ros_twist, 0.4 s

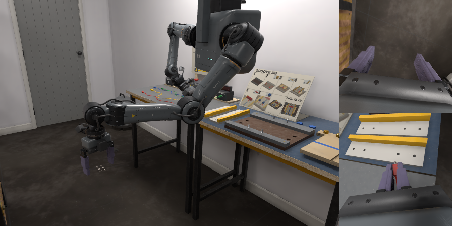R -55 -353 71, -53 56 -63, 76 65 -6, 12. L 618 232 42, 0 -1 -100, -86 -51 0, 94. Base. Camera 609 1082 527, -29 -90 -32, -95 30 0

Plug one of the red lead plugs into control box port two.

right_twist: {linear: {x: -0.047, y: -0.200, z: 0.000}, angular: {x: -0.10, y: 0.06, z: 0.66}}
right_gripper: {position: 0.000}
left_twist: {linear: {x: 0.000, y: 0.000, z: 0.000}, angular: {x: 0.00, y: 0.00, z: 0.00}}
left_gripper: {position: 0.094}
cmd_vel: {linear: {x: 0.000, y: 0.000}, angular: {z: 0.000}}
